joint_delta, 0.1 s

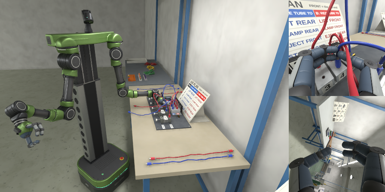R joints 75 13 114 40 -100 -80, 403 -611 282, 97 18 -16, 8 42 91, 24, tips 0 -21 130, 12 20 130, -12 20 131. L joints 51 0 87 82 -81 -8, 551 481 108, 98 17 -5, 16 -97 -16, 0, tips 0 10 129, 12 -6 130, -12 -8 131. Torso joints 661. Base. Camera 1221 -803 804, -57 72 -40, 78 62 0

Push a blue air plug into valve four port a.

R500500500500500500501t500500499i500500500m500500500 L500500500499500501501t500496497i500502500m500504498 B500500500
